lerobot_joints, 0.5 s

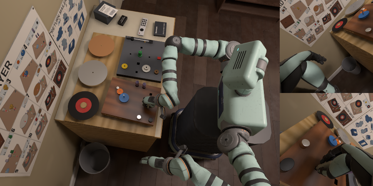R joints 110 23 -80 100 106 -123 156, 488 66 91, -3 -2 -100, 97 -26 -2, 7, tips 13 28 105, 20 47 105, 6 47 106. L joints 52 133 -33 133 112 -50 55, 430 359 192, 0 0 -100, -100 0 0, 81, tips 13 10 103, 18 -89 104, 3 -90 105. Torso joints 149. Base. Camera 521 422 1095, 2 -39 -92, -99 -16 4
{"right_j1.pos": 110.2, "right_j2.pos": 23.5, "right_j3.pos": -79.8, "right_j4.pos": 99.9, "right_j5.pos": 105.9, "right_j6.pos": -122.9, "right_j7.pos": 155.6, "right_grip.pos": 9, "right_thumb_x.pos": 12.9, "right_thumb_y.pos": 27.7, "right_thumb_z.pos": 104.6, "right_index_x.pos": 20.2, "right_index_y.pos": 47.4, "right_index_z.pos": 105.0, "right_middle_x.pos": 5.5, "right_middle_y.pos": 47.5, "right_middle_z.pos": 106.1, "left_j1.pos": 51.6, "left_j2.pos": 132.6, "left_j3.pos": -33.2, "left_j4.pos": 133.0, "left_j5.pos": 112.4, "left_j6.pos": -49.5, "left_j7.pos": 54.5, "left_grip.pos": 100, "left_thumb_x.pos": 12.7, "left_thumb_y.pos": 10.3, "left_thumb_z.pos": 103.3, "left_index_x.pos": 17.8, "left_index_y.pos": -89.0, "left_index_z.pos": 104.3, "left_middle_x.pos": 3.4, "left_middle_y.pos": -89.5, "left_middle_z.pos": 105.2, "t1.pos": 148.6, "forward.pos": 0.0, "left.pos": 0.0, "turn_left.pos": 0.0}

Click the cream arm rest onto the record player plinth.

{"right_j1.pos": 109.3, "right_j2.pos": 23.3, "right_j3.pos": -80.1, "right_j4.pos": 99.7, "right_j5.pos": 104.6, "right_j6.pos": -122.3, "right_j7.pos": 155.3, "right_grip.pos": 0, "right_thumb_x.pos": 13.0, "right_thumb_y.pos": 35.3, "right_thumb_z.pos": 102.7, "right_index_x.pos": 19.4, "right_index_y.pos": 44.4, "right_index_z.pos": 104.0, "right_middle_x.pos": 5.2, "right_middle_y.pos": 42.5, "right_middle_z.pos": 104.0, "left_j1.pos": 51.6, "left_j2.pos": 132.6, "left_j3.pos": -33.2, "left_j4.pos": 133.0, "left_j5.pos": 112.4, "left_j6.pos": -49.5, "left_j7.pos": 54.5, "left_grip.pos": 100, "left_thumb_x.pos": 12.7, "left_thumb_y.pos": 10.3, "left_thumb_z.pos": 103.3, "left_index_x.pos": 17.8, "left_index_y.pos": -89.0, "left_index_z.pos": 104.3, "left_middle_x.pos": 3.4, "left_middle_y.pos": -89.5, "left_middle_z.pos": 105.2, "t1.pos": 148.6, "forward.pos": 0.1, "left.pos": 0.1, "turn_left.pos": 0.0}
